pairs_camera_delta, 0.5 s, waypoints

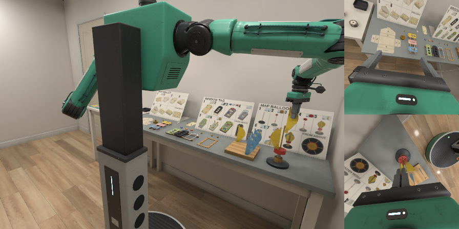R 608 8 845, -2 96 27, -92 9 -39, 2. L -425 -164 1343, 59 47 65, 72 4 -69, 110. Base. Camera 500, 2 -97 -26

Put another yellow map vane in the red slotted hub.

R: position x=-1 y=+81 z=+22 rotation rx=+0.0 ry=+0.0 rz=-0.2 grip=-2 | L: position x=+0 y=+0 z=+0 | base forward=+0 left=+0 turn_left=+0.0
